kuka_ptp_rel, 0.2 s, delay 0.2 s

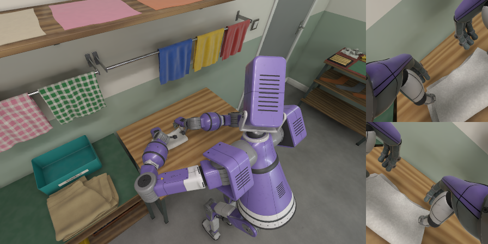R joints 75 10 -69 99 7 -89 67, 532 70 90, 17 1 -99, 98 5 17, 37, tips 15 21 124, 21 73 125, 4 74 125, -13 74 122. L joints 84 63 -77 111 35 -47 53, 548 219 89, 16 -3 -99, -96 22 -17, 37, tips 15 -21 124, 21 -73 125, 4 -74 125, -12 -74 122. Torso joints 436. Base. Camera -91 528 1052, 51 -41 -75, -61 -80 2

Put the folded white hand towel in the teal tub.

R: PTP_REL {A1 -2.80, A2 1.24, A3 -4.26, A4 4.42, A5 -9.69, A6 -1.35, A7 3.47}
R: GRIP(35.2)
R: SET_thumb({thumb_x 0.2, thumb_y -1.8, thumb_z -0.3})
L: PTP_REL {A1 -9.17, A2 3.66, A3 3.24, A4 4.92, A5 -17.78, A6 2.09, A7 12.25}
L: GRIP(35.0)
L: SET_thumb({thumb_x 0.2, thumb_y -1.5, thumb_z -0.3})
L: SET_index({index_x -1.0, index_y 0.6, index_z 0.0})
L: SET_middle({middle_x 0.0, middle_y 1.3, middle_z 0.0})
L: SET_ring({ring_x 0.0, ring_y 0.9, ring_z 0.0})
